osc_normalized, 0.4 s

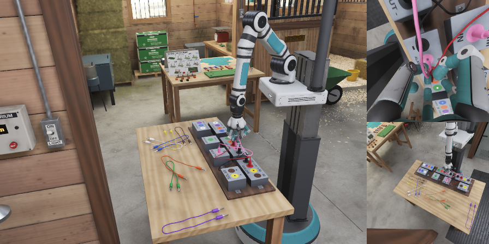R 361 176 105, 0 0 -100, 50 -87 0, 16, tips 0 -12 147, 26 -8 108, 10 14 148, -11 15 148, -26 -8 108. Base. Camera 671 1580 891, 0 -91 -42, -100 3 -5

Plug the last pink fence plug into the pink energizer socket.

[0.000, 0.000, 0.000, 0.000, 0.000, 0.000, 1.00, 0.000, 0.019, -0.009, 0.000, 0.000, 0.000, -0.042, -0.056, -0.029, 0.038, -0.047, -0.021, 0.000, 0.000, 0.000, 0.000, 0.000, 0.000]
